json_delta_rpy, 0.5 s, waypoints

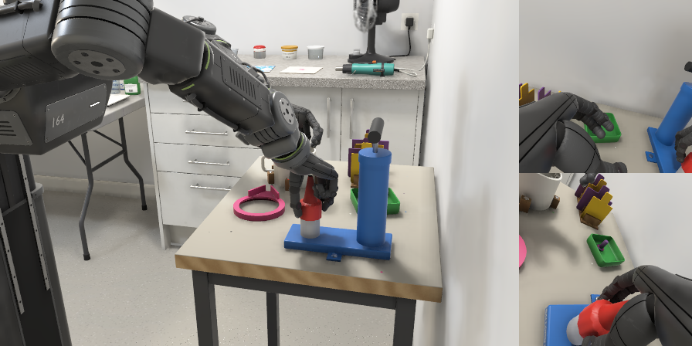R 545 7 918, 0 -1 -100, 67 74 0, 38, tips 13 13 105, 20 63 105, 5 63 105, -9 34 55, -18 33 50. L 501 183 979, 29 -76 -58, -94 -35 0, 36, tips 12 -15 104, 20 -63 105, 5 -64 105, -8 -34 55, -18 -33 50. Base. Camera 656 -796 1292, -23 91 -36, 97 23 -3

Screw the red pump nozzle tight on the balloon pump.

{"right": {"position": {"x": 1.0, "y": -0.1, "z": 0.5}, "rotation": {"roll": 0.4, "pitch": -0.1, "yaw": 0.5}, "grip": 0.24, "thumb": {"thumb_x": 0.1, "thumb_y": 13.9, "thumb_z": -2.9}, "index": {"index_x": -0.2, "index_y": -7.8, "index_z": -1.2}, "middle": {"middle_x": 0.1, "middle_y": -6.3, "middle_z": -1.2}, "ring": {"ring_x": -0.1, "ring_y": 0.0, "ring_z": -1.0}, "little": {"little_x": -0.1, "little_y": 0.0, "little_z": -0.9}}, "left": {"position": {"x": -0.1, "y": -0.2, "z": 0.1}, "thumb": {"thumb_x": 0.1, "thumb_y": -0.1, "thumb_z": 0.0}, "index": {"index_x": 0.0, "index_y": -0.1, "index_z": 0.0}, "middle": {"middle_x": 0.3, "middle_y": 0.4, "middle_z": -0.1}, "ring": {"ring_x": -0.1, "ring_y": -0.6, "ring_z": -0.2}, "little": {"little_x": 0.2, "little_y": 0.0, "little_z": 0.0}}, "base": {"forward": 0.5, "left": -0.4, "turn_left": 0.0}}
